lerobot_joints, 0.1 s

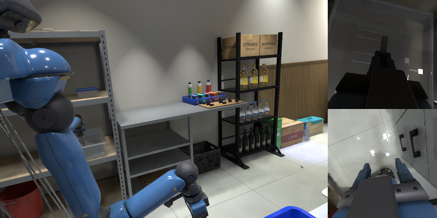R joints 30 4 113 0 -106 0, 430 -416 664, 16 -9 -98, -50 -87 0, 69. L joints 53 47 45 -14 -53 21, 496 842 717, 23 62 -75, 94 -35 0, 18. Torso joints 468. Base. Camera -46 -781 1234, 67 71 -22, 72 -69 -7
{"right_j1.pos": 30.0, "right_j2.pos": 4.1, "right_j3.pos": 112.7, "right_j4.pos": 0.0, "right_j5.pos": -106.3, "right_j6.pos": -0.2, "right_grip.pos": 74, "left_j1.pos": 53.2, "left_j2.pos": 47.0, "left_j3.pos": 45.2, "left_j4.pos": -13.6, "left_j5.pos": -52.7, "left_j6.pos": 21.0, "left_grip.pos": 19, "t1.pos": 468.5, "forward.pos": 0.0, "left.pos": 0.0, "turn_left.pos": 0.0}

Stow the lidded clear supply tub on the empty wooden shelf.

{"right_j1.pos": 30.2, "right_j2.pos": 4.1, "right_j3.pos": 112.6, "right_j4.pos": 0.1, "right_j5.pos": -106.2, "right_j6.pos": -0.4, "right_grip.pos": 74, "left_j1.pos": 53.6, "left_j2.pos": 51.9, "left_j3.pos": 36.5, "left_j4.pos": -14.0, "left_j5.pos": -49.0, "left_j6.pos": 21.7, "left_grip.pos": 0, "t1.pos": 468.6, "forward.pos": -0.2, "left.pos": 0.0, "turn_left.pos": 0.0}
